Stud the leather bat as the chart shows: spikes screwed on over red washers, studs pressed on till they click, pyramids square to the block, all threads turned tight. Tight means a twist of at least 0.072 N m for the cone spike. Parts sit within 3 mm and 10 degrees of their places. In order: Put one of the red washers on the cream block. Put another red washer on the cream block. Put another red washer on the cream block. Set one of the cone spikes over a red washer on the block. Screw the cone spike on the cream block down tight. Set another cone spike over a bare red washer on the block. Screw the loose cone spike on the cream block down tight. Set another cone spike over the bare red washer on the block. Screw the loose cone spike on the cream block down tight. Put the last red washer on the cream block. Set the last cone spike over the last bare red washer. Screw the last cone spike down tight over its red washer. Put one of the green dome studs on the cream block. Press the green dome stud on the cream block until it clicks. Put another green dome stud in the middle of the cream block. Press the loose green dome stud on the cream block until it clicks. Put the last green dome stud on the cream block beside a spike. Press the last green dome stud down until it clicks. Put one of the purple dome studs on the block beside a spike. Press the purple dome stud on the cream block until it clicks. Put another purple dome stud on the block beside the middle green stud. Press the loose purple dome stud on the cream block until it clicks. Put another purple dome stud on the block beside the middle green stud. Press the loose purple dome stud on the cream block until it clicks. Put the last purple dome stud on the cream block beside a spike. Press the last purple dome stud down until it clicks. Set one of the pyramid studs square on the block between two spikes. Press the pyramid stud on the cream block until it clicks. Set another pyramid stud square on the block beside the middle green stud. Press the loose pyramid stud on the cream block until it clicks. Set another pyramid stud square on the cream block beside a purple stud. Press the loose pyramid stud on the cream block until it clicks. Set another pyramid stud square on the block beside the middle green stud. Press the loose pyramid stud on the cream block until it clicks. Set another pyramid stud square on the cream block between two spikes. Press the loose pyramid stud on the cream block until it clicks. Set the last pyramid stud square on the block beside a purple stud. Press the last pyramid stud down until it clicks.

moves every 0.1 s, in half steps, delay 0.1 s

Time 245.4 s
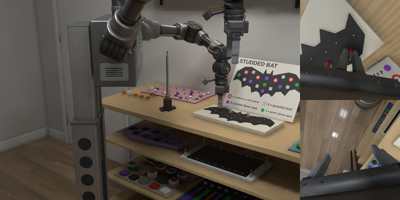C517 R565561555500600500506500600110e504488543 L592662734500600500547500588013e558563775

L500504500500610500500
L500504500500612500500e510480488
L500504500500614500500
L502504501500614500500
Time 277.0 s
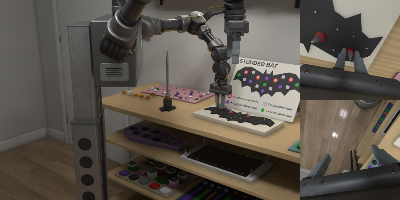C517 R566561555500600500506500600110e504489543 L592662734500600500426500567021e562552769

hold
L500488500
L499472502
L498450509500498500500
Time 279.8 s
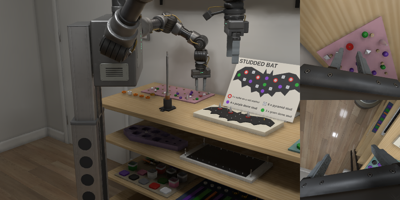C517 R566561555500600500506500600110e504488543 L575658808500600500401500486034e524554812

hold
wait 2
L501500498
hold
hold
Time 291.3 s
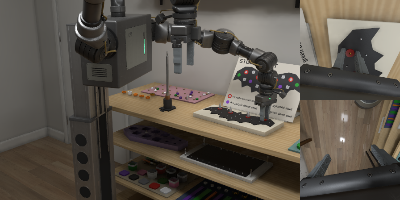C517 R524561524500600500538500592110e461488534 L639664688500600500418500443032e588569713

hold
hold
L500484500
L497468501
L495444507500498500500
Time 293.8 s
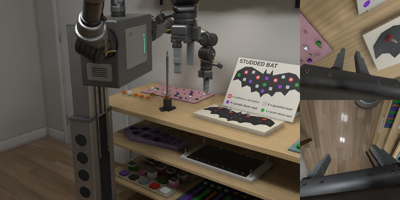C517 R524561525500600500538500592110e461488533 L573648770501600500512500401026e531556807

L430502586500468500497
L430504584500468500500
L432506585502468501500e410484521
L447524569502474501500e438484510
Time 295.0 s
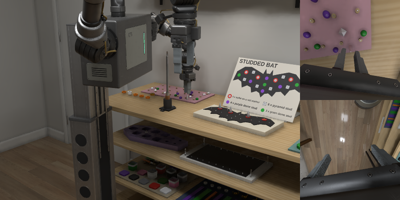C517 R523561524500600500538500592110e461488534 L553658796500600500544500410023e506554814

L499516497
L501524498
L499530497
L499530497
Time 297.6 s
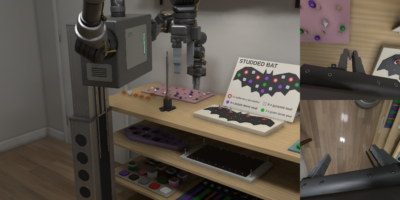C517 R524561525500600500538500592110e461488534 L571648773500600500570500428013e525555810

L569500411500462500500
L569500411500462500500
L569500411500462500500
L569500411500464500500e596504437
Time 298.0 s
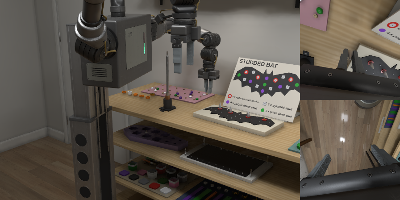C517 R523561525500600500538500592110e461488534 L583648757500600500585500447013e547558799

L572498410500462500500e592500429
L571498412499462497500e585502426
L569500411499462497500e578506423
L567500412500464500500e573502417
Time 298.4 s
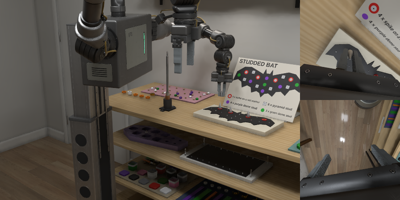C517 R524561524500600500538500592110e461488533 L598648738500600500596500473013e565558783

L567500410500462500500e569490411
L569498413501462498500e567490406
L570498414501464498500e560496403
L569500411498464499500e552492400
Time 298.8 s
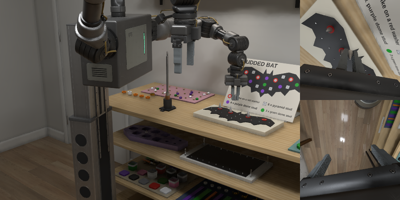C517 R524561525500600500538500592110e461488534 L613648720500600501600500500013e579557763

L569500411498462499500e545492395
L570498414501462498500e541502389
L569500411501462498500e534498380
L569502413501464498500e526500373
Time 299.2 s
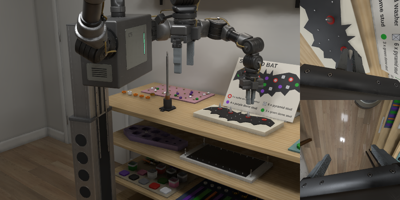C517 R524561525500600500538500592110e461488534 L628648701499600500596500528013e588556739

L560512425501470498500
L547526441500476500500
L528534468499484497500
L511532487
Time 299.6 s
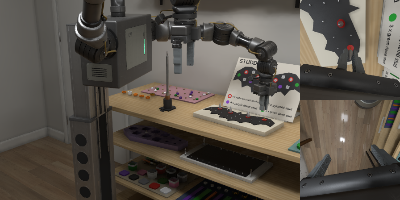C517 R524561524500600500538500592110e461488534 L638653688500600500589500545013e589561717

L502520501
L499506502500500500500
L499500502
hold
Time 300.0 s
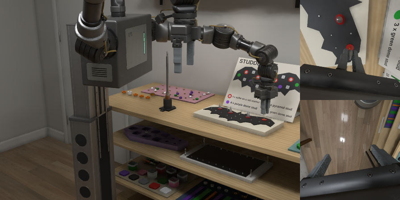C517 R524561525500600500538500592110e461488534 L638655688501600500589500546013e589563717

L500502500
L500508500
L501516498
L501522498
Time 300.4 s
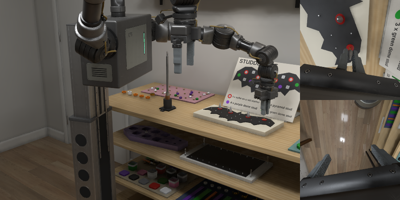C517 R524561525500600500538500592110e461488534 L639658687500600500589500546013e589564716

L501524498
L501520498
L500512500
L500508500
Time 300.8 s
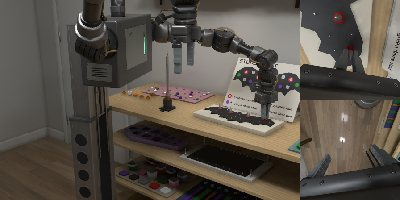C517 R524561524500600500538500592110e461488534 L639661687501600500589500546013e589567714

L499510502
hold
hold
hold
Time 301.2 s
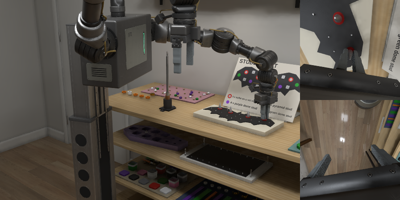C517 R523561525500600500538500592110e461488533 L639662687500600500589499546013e588568713

hold
L501504498500542500500
L501504498500586500500
L501504498500604500500
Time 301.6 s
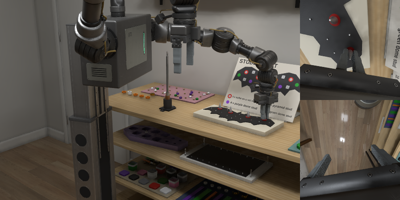C517 R523561525500600500538500592110e461488533 L638662687501600500600499508013e589566713

L503504499500606500500
L503504499500606500500
L503504499500604500500e501498496
L503504499500604500500
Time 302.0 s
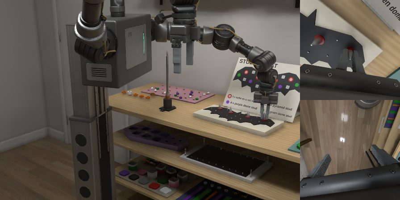C517 R523561525500600500538500592110e461488534 L638662687500600500584500445013e589564713

L503504499500606500500e498504499
L503504499500608500500
L503504499500606500500e498504499
L503504497500604500500e499508497
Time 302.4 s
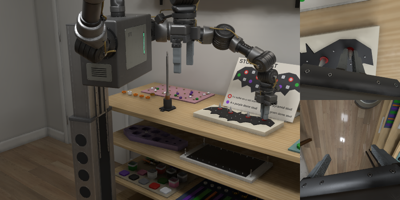C517 R523561525500600500538500592110e461488534 L638662688500600500521501402013e589564712

L503504497498604499500
L503504497498608499500e499502502
L503504497498608499500
L504504495498606499500e500504500
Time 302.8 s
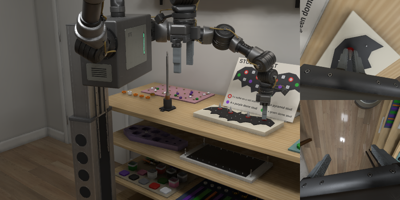C517 R523561525500600500538500592110e461488533 L638662688500600500440500420013e589563713

L504504495498606499500e500508500
L504504495498606499500
L504504495498606499500e500502500
L502504494500604500500e499506497
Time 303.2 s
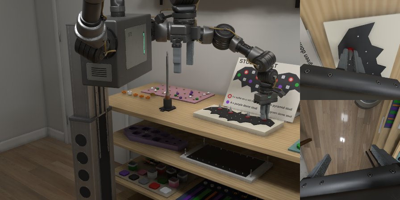C517 R523561525500600500538500592110e461488533 L638662688500600500402500483013e589564713

L502502494500606500500
L502502494498608499500e502492501
L502504494497600501510
L502502494499564502508
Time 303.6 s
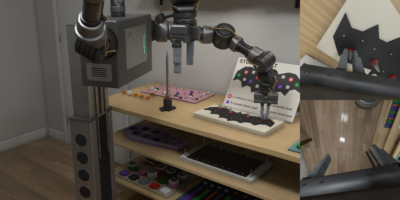C517 R523561525500600500538500592110e461488533 L639662688500600500412500547013e589562712

L500502494500524500500
L501502498
hold
hold
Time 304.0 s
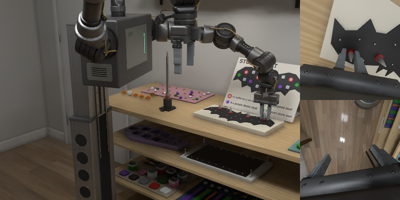C517 R524561524500600500538500592110e461488533 L639662687500600501417500556021e589562712

hold
hold
hold
L501500498500456500500
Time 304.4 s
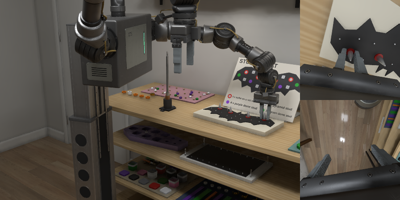C517 R524561524500600500538500592110e461488533 L639662687500600500415500553021e589562712

L500500500500410500500
L499500502500390500500
L499500502500388500500
L500500500500388500500
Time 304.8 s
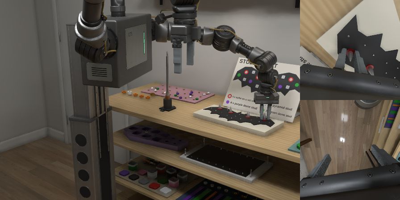C517 R524561525500600500538500592110e461488533 L639662687500600500403500477021e588566712

L500502500500390500500
L500500500500388500500
L497500501500388500500
L500500500500390500500
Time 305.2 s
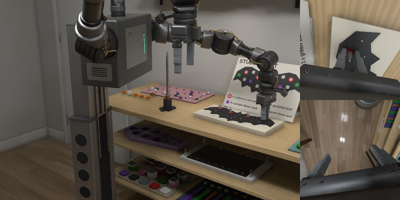C517 R524561524500600500538500592110e461488533 L639662687500600500443500418021e588570712

L500500500500390500500
L500500500502390501500
L499500502502392501500e497506497
L499500497500392500500e500498504
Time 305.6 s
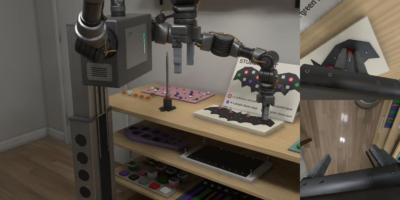C517 R524561524500600500538500592110e461488533 L639662687500600500520500402021e587573711

L500498500501388498500
L500498500500390500500e499498502
L499500502500388500500
L500500500500390500500e501498498
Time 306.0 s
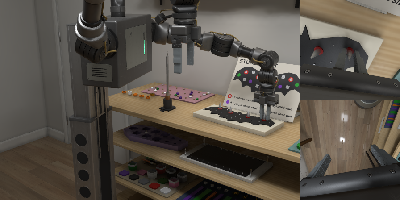C517 R524561525500600500538500592110e461488534 L639662687500600500590500456021e587573712

L498502499500388500500
L500498500500388500500e501498498
L499500502500390500500
L500500500500388500500e501498498
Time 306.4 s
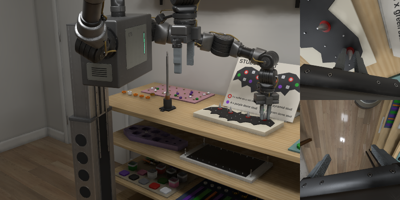C517 R524561524500600500538500592110e461488533 L639662687500600500593500535021e587573712

L498500499500388500500
L500498500500390500500e500498500
L499500502500388500500e502498501
L500500500500388500500
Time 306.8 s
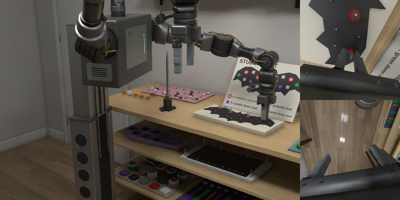C517 R524561524500600500538500592110e461488533 L639662687500600500547499588021e587573712

L498500499500388500500e500502500
L500500500500388500500
L500500500500398500500
L500500500500434500500
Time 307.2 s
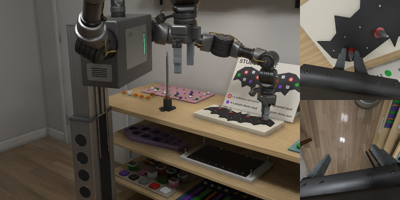C517 R524561524500600500538500592110e461488534 L639662687500600500464500593021e587574711

L499500502500474500500
hold
L499500502500502500479
hold
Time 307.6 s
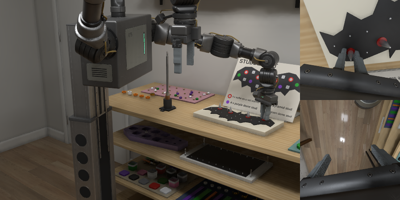C517 R524561525500600500538500592110e461488534 L639662688500600501460499592015e587575711

hold
L501500496498500499500
L501500496498506499500
L501500496498544499500
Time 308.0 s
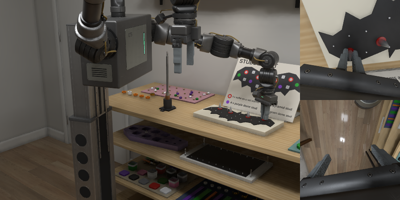C517 R524561525500600500538500592110e461488534 L638662688500600500461500592013e587575711

L501500496500588500500e503480503
L501500496500608500500
L501500496500612500500
L501500498500614500500
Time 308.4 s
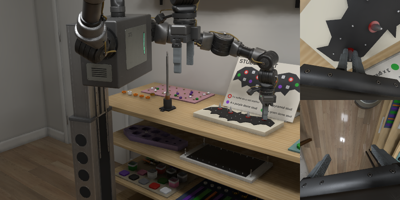C517 R523561525500600500538500592110e461488534 L638662688500600500530500595013e588571712

L501500498500612500500
L501500498500612500500
L501498498500612500500
L501498498500612500500
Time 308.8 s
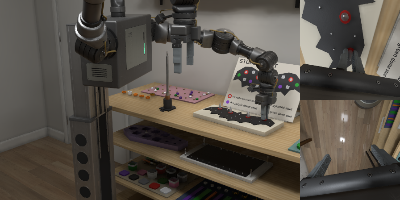C517 R523561525500600500538500592110e461488534 L638662688500600500594500534013e588568713

L501498498500612500500
L501498498500614500500
L501498498500614500500e501490496
L503498499500612500500
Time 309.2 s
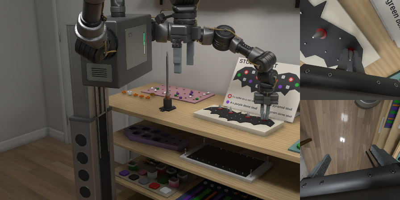C517 R524561525500600500538500592110e461488533 L638662688500600500589500454013e589564713

L503498497500610500500e500498496
L503498497500612500500e499502497
L503498497500612500500e498502499
L503498497498612499500e501500503
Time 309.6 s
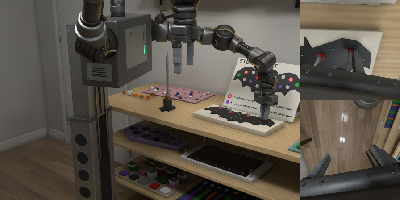C517 R523561525500600500538500592110e461488533 L638662688500600501537501407013e589564712

L503498497498612499500
L503498497498610499500e502500501
L503498497500612500500e499504497
L503498497500612500500
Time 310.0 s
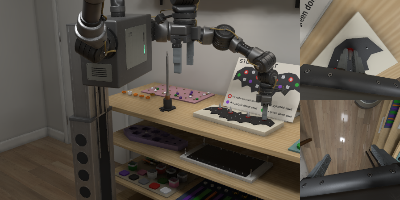C517 R524561525500600500538500592110e461488534 L638662688499600501448500414013e589564712

L503498497498612499500e499498502
L503498497498610499500e499504502
L501498496498610499500e500502504
L501498496498612499500
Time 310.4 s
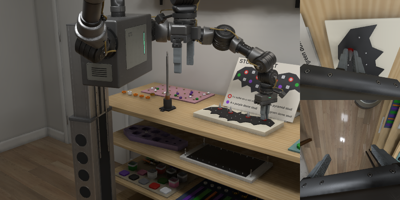C517 R524561525500600500538500592110e461488533 L638662688500600500402500479013e589564713

L501498496498612499500e502498501
L501498496500610500500
L501498496500604500510
L501498496500568500508
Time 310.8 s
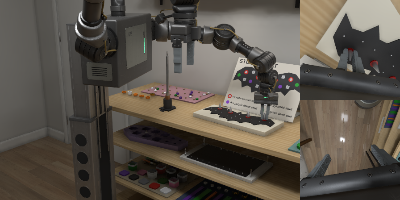C517 R523561525500600500538500592110e461488533 L638662688500600501414500552018e589562712

hold
L500500500500504500500
hold
hold
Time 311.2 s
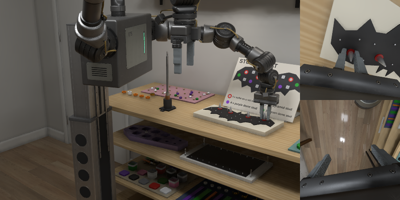C517 R524561524500600500538500592110e461488533 L639662687500600500417500556021e589561711

hold
hold
hold
L500500500500454500500
L500500500500408500500
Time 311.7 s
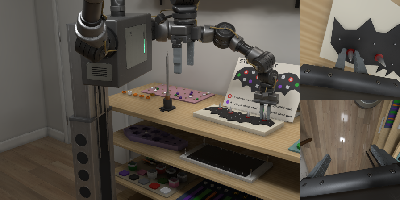C517 R524561524500600500538500592110e461488533 L639662687500600500411500546021e589562712

L500500500500390500500
L500500500500390500500
L500500500500390500500
L500500500500390500500
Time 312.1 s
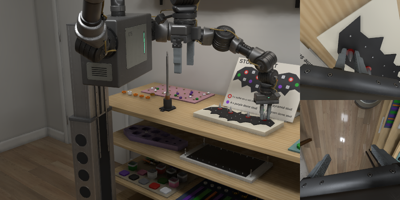C517 R524561525500600500538500592110e461488533 L639662687500600500403500477021e588567712

L500500500500388500500
L499500502500388500500
L500500500501390498500
L500500500500390500500
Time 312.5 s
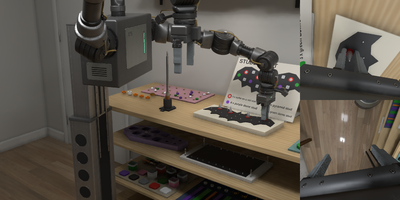C517 R524561524500600500538500592110e461488533 L639662687500600500460500408021e588571712

L500500500500390500500
L498500499500388500500e502508501
L498500499500390500500
L500498500500390500500e502498501
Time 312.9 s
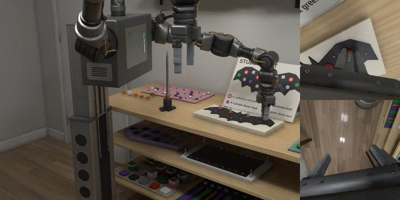C517 R524561524500600500538500592110e461488533 L639662687500600500539500408021e587573712

L499500502500388500500
L500498500500390500500e503498499
L500500500500388500500
L500498500500388500500e501500496
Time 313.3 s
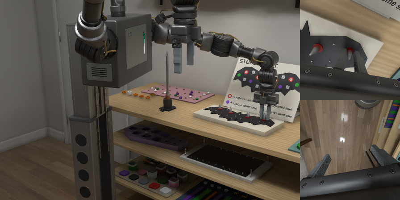C517 R524561525500600500538500592110e461488533 L639662687500600500590500456021e587573712

L497500501500388500500e503498499
L500500500500390500500e503496499
L500500500500390500500
L500500500500390500500e501502498
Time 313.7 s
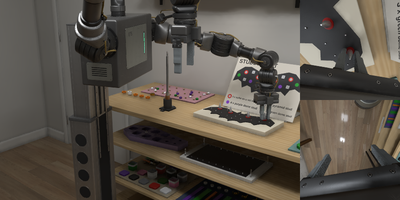C517 R523561525500600500538500592110e461488533 L639662687500600500590499545021e587573712

L500500500500388500500
L500500500500388500500e499498497
L497500501500390500500
L498498499500390500500e500498500
